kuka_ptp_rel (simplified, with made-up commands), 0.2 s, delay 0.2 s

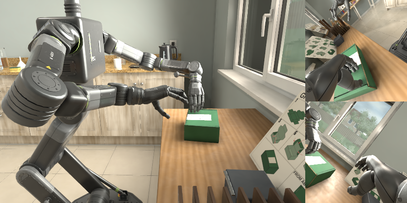R joints 39 67 -81 138 -36 -57 96, 405 -174 962, 65 17 -74, 72 18 67, 67, tips 15 6 125, 21 88 125, 4 88 125, -13 89 122, -27 90 109. L joints 59 32 -64 66 101 -71 -74, 508 134 851, -1 -5 -100, 9 99 -5, 32, tips 14 -22 125, 21 -69 125, 4 -69 126, -13 -69 122, -27 -71 109. Torso joints 338. Base. Camera 374 -920 1216, -6 95 -29, 100 6 -3

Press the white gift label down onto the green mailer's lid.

R: GRIP(66.6)
L: PTP_REL {A1 1.06, A2 0.86, A3 0.60, A4 1.77, A5 0.11, A6 -1.20, A7 1.73}
L: GRIP(30.3)
L: SET_thumb({thumb_x 1.3, thumb_y -5.4, thumb_z -1.5})
